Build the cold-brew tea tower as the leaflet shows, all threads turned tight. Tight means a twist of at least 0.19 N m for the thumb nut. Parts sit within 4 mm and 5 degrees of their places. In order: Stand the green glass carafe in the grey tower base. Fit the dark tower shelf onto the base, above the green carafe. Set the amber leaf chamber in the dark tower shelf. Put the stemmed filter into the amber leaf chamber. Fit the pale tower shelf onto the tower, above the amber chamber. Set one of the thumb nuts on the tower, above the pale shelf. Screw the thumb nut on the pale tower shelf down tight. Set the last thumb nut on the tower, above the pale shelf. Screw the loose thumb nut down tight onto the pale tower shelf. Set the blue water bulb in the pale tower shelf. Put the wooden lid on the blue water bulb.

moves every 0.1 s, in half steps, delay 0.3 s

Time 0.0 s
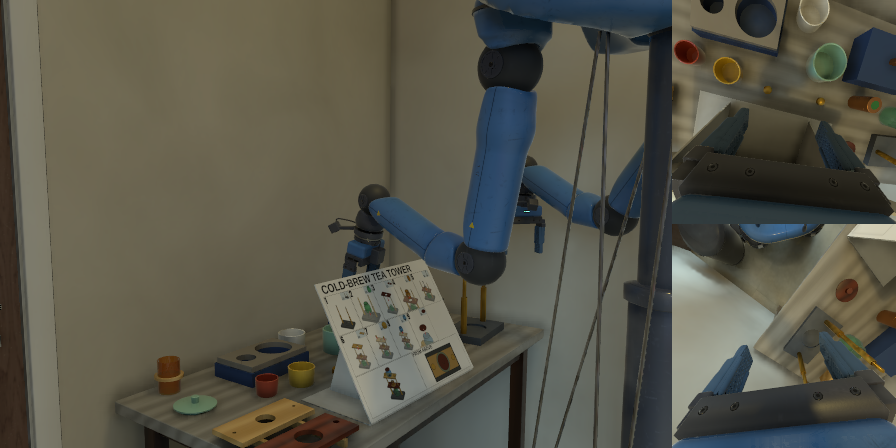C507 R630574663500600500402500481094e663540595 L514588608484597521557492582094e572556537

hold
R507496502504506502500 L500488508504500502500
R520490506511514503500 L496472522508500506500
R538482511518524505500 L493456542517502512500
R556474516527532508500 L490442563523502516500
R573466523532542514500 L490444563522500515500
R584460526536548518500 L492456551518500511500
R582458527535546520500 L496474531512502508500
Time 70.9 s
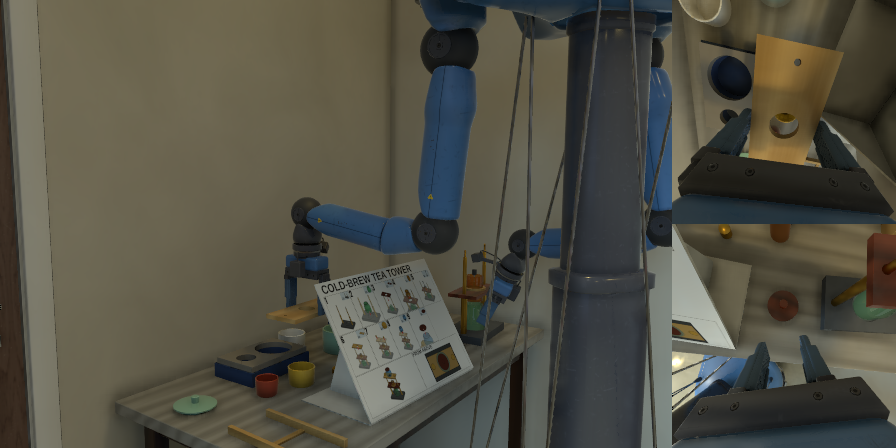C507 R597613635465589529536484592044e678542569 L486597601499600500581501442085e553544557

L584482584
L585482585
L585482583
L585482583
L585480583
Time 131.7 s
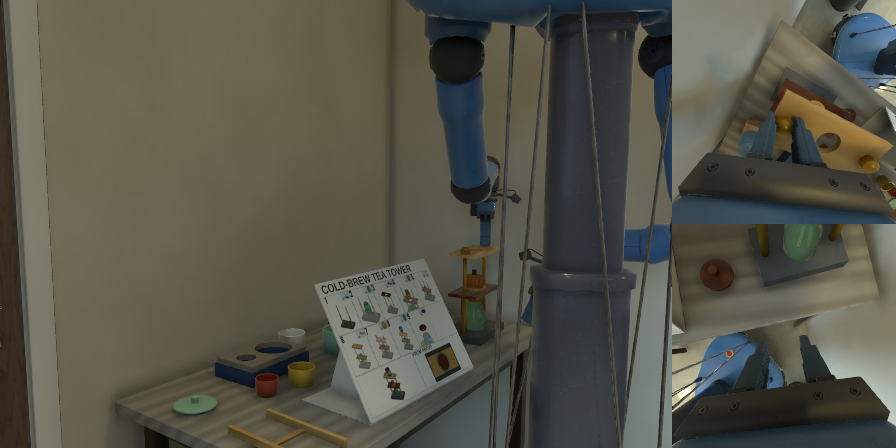C507 R630613640477589539565484574044e684542550 L615574705500600500464500407025e586525631

L497502505500582500500
L497504505500582500500
L497504505502582501500
L497502505503582499500
L497504505500584500500
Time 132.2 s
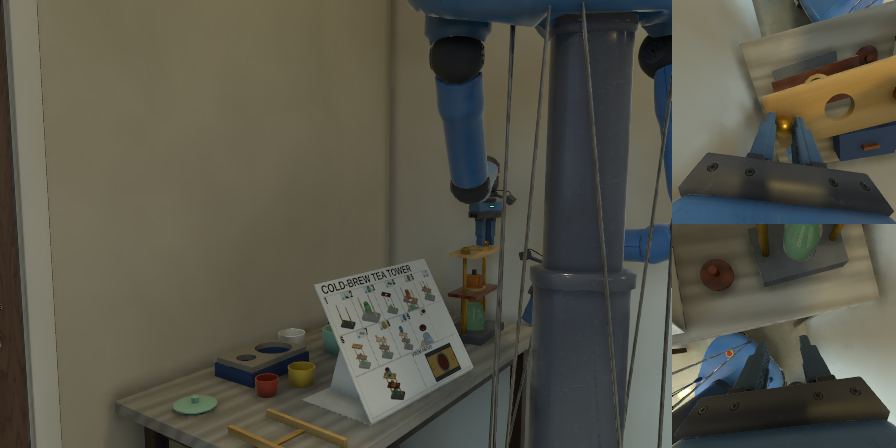C507 R630613640477589539565484574044e684542550 L615574704500600499409500459025e586525631

L499504506500584500500
L499502506503582499500
L500502504503582499500
L500502504502582501500
L500504504500584500500
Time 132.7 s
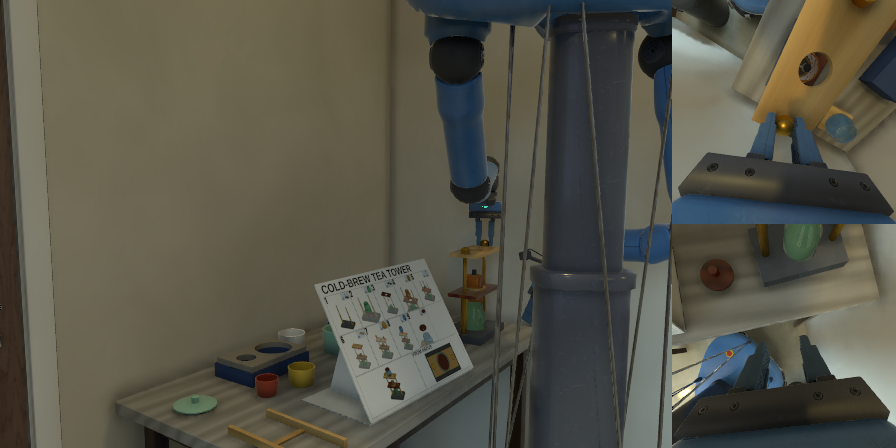C507 R630613640477589539565484574044e684542550 L614574705500600499406500535025e586524631

L500502504501584498500
L500502504503582499500
L500502504502582501500
L500502504500584500500
L500502504501584498500
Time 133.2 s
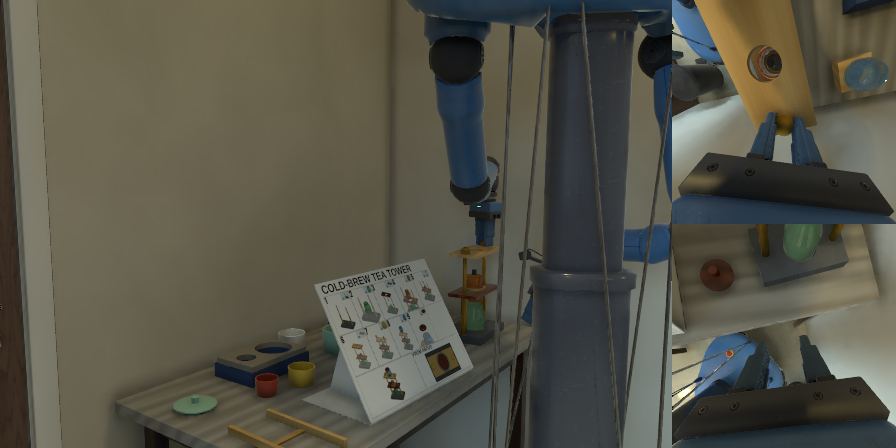C507 R630613640477589539565484574044e684542550 L614574705500600499458501591025e586524631

L498502503501582498500
L498502503501582498500
L499502502502582501500
L499502502502584501500
L499504502501584498500
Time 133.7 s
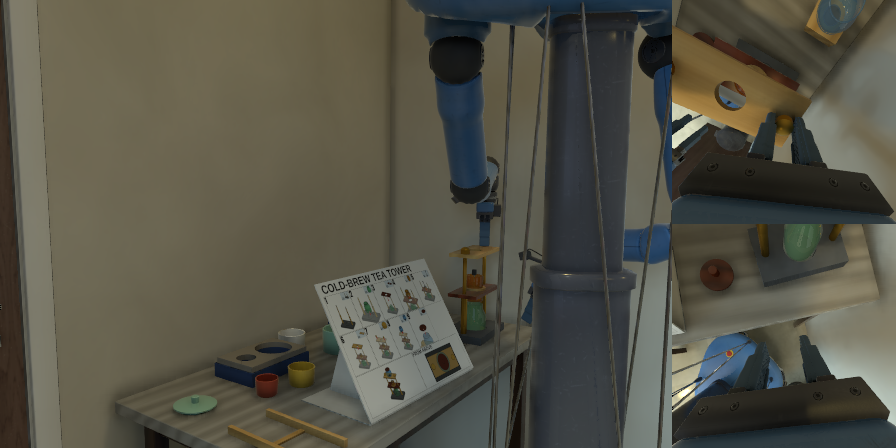C507 R630613640477589539565484574044e684542550 L614574705500600499534501594025e586524631

L499504502501582498500
L499502502500582500500
L499502502500582500500
L499504502500580500500
L499504502500558500500
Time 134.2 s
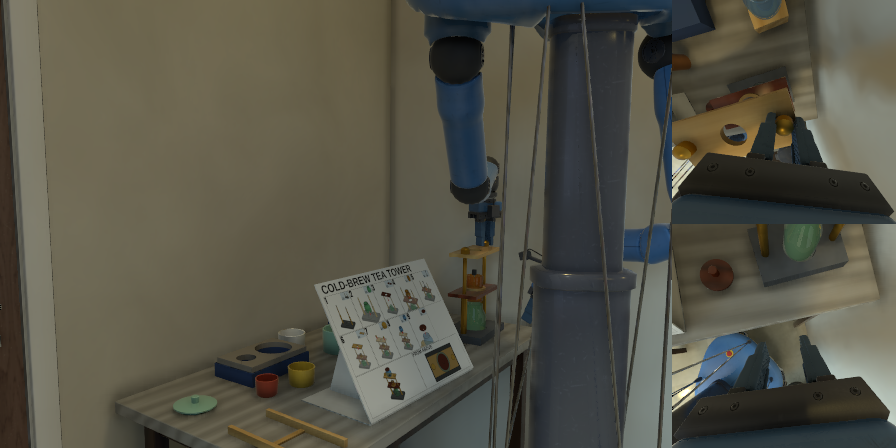C507 R630613640477589539565484574044e684542550 L614574705500600500591500542025e586525631

L499504502500526500500
hold
hold
L499500502500500500510
hold
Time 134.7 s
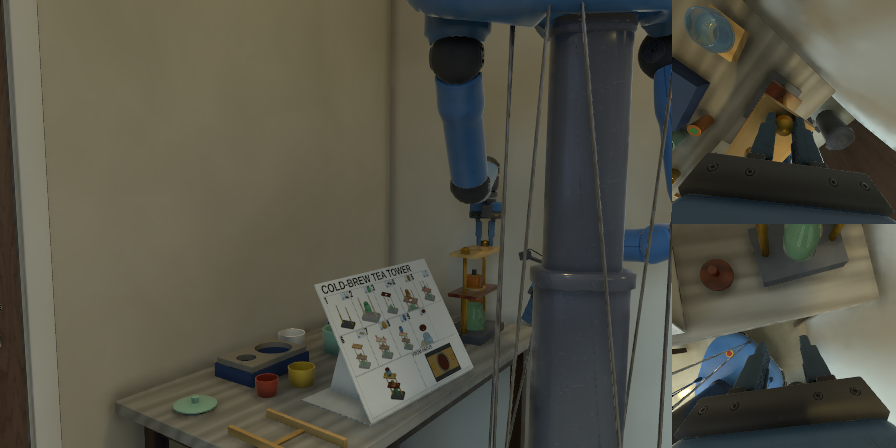C507 R630613640477589539565484574044e684542550 L614574705500600500599500485025e586524631

hold
hold
L500500500500488500500
L500500500502444501500
L500500500502404501500
L500500500500386500500
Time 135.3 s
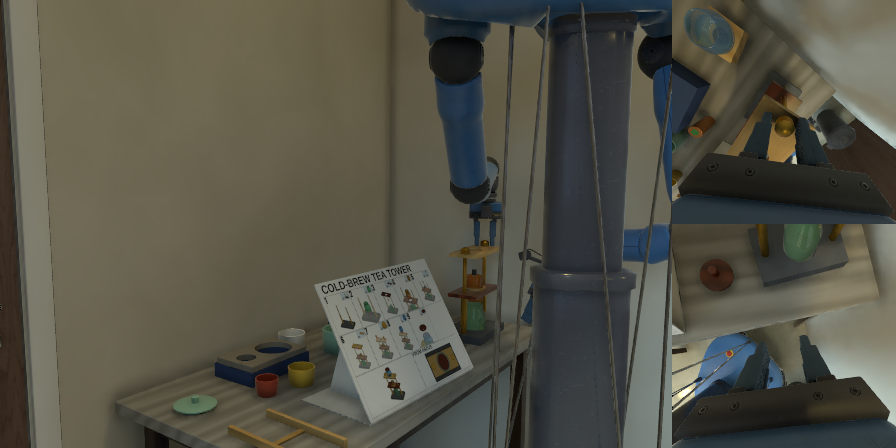C507 R630613640477589539565484575044e684542550 L614574705500600500599500486035e586524631

L500500500500382500500
L500500500500384500500
L498500499500384500500
L498498499500382500500
L501498498500382500500
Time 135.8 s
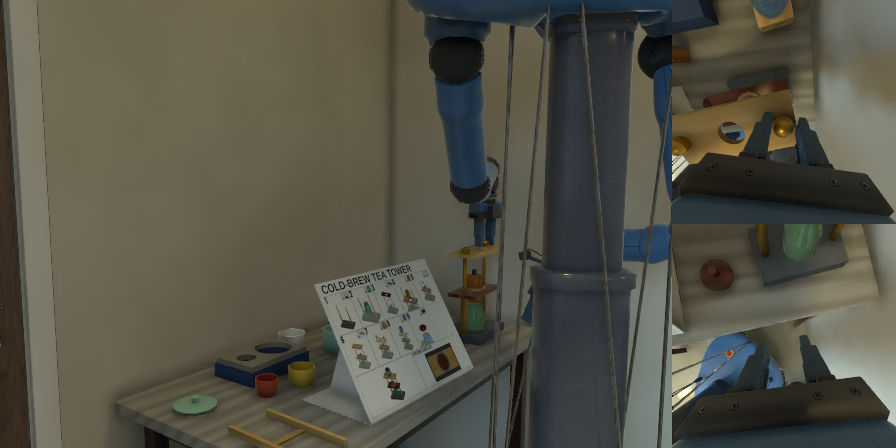C507 R630613640477589539565484574044e684542550 L614574705500600500577500564035e586524631

L501498498500382500500
L500500500500384500500
L500500500500384500500
L500498500500382500500
L500498500500382500500
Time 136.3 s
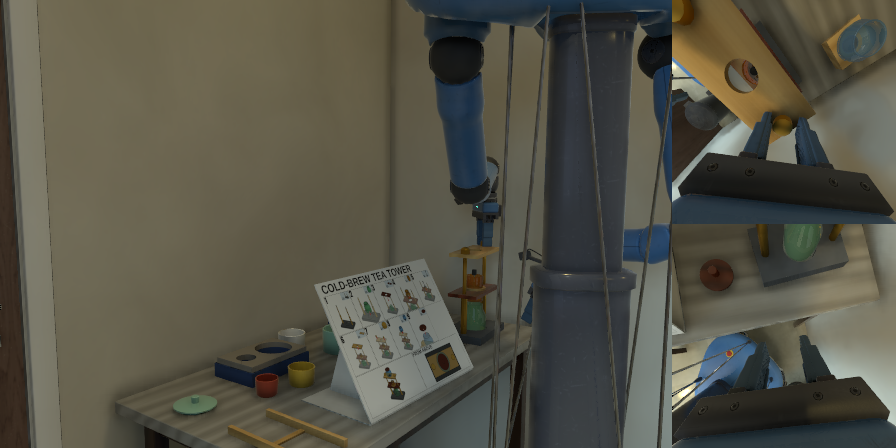C507 R630613640477589539565484575044e684542550 L614574705500600500476500597035e586524631

L500498500500382500500
L500498500500384500500
L500498500500384500500
L500500500500382500500
L500500500500382500500
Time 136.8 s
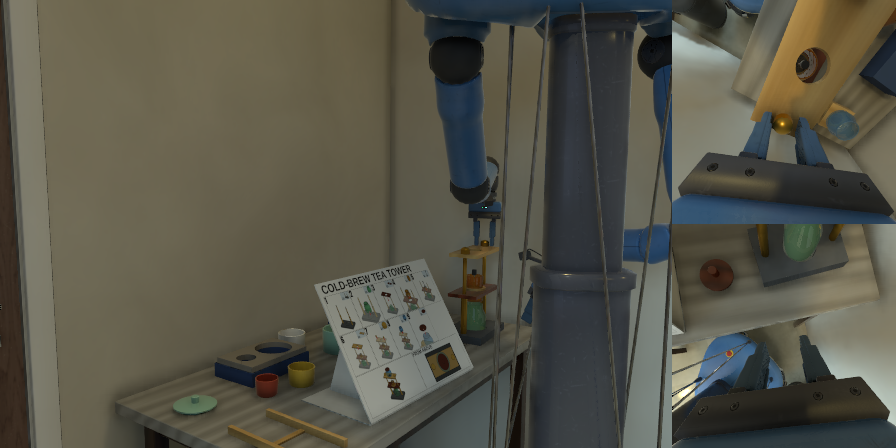C507 R630613640477589539565484575044e684542550 L614574705500600500400500509035e586524631

L500498500500382500500
L500498500500382500500
L501498498500382500500
L501500498500394500479
L500500500500438500500
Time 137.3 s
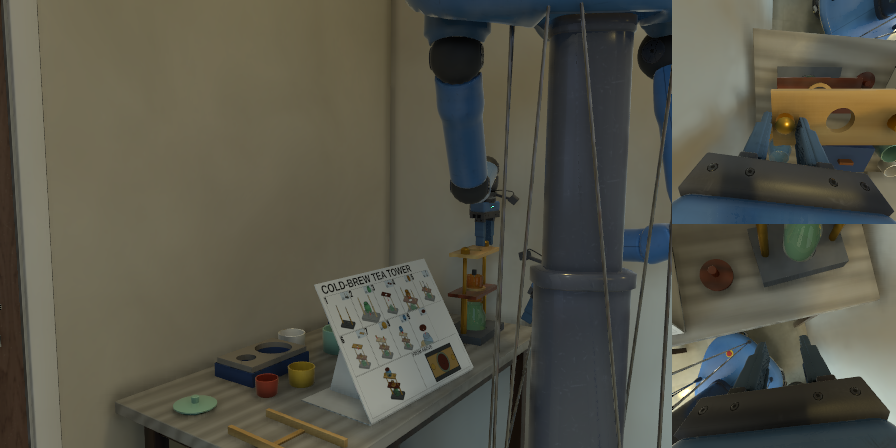C507 R630613640477589539565484575044e684542550 L614574705500600500439500421035e586524631

hold
hold
hold
hold
L498498503503512499500
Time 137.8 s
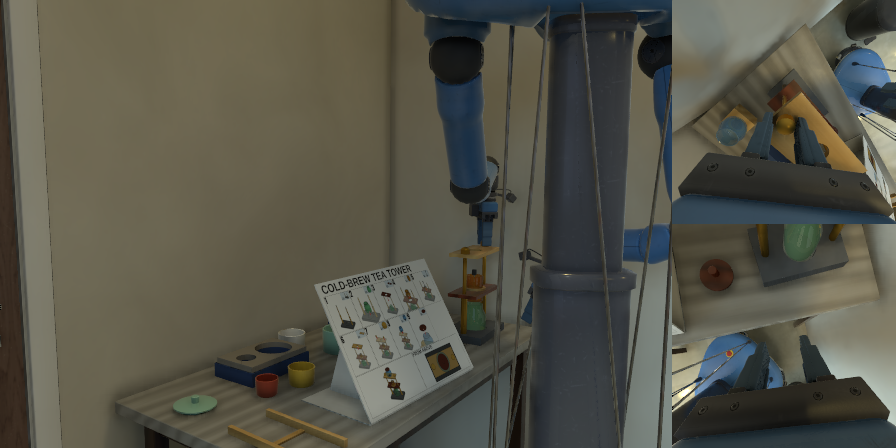C507 R630613640477589539565484575044e684542550 L614574705500600499507499400027e586524631

L498500503503554499500
L498500503502596501500
L498500503502616501500
L499500502500620500500
L499500502500620500500
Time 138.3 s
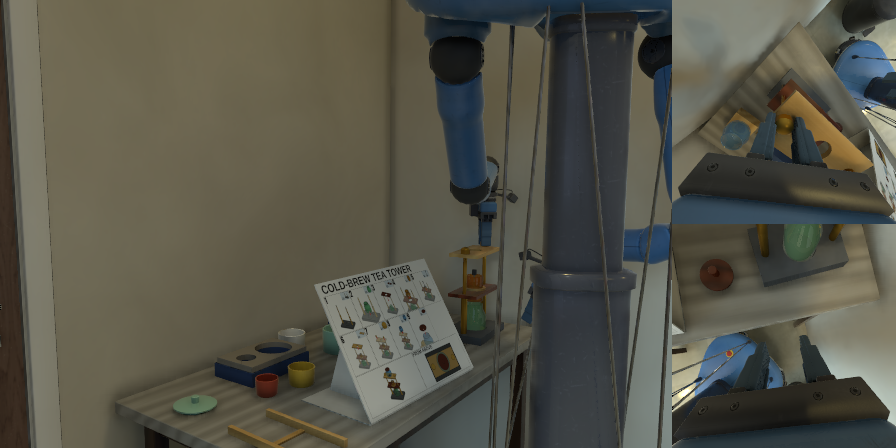C507 R630613640477589539565484574044e684542550 L614574705500600500490500401025e586525631

L499500502501620498500
L499500502501618498500
L499500502500618500500
L499500502500620500500
L498500503500620500500
